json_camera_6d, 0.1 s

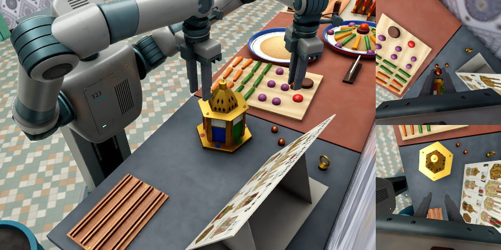R 35 -93 894, 7 74 67, 64 48 -60, 42. L 332 -130 986, 7 74 67, 23 64 -73, 22. Base. Camera 794, -8 -74 -67
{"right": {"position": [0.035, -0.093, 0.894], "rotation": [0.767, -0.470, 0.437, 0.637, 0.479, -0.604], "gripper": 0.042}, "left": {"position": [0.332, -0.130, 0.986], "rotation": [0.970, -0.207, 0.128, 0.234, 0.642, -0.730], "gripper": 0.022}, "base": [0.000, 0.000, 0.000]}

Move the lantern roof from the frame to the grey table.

{"right": {"position": [0.077, -0.140, 0.930], "rotation": [0.638, -0.549, 0.540, 0.766, 0.385, -0.514], "gripper": 0.042}, "left": {"position": [0.338, -0.127, 0.990], "rotation": [0.970, -0.208, 0.123, 0.230, 0.638, -0.735], "gripper": 0.016}, "base": [0.000, 0.000, 0.000]}
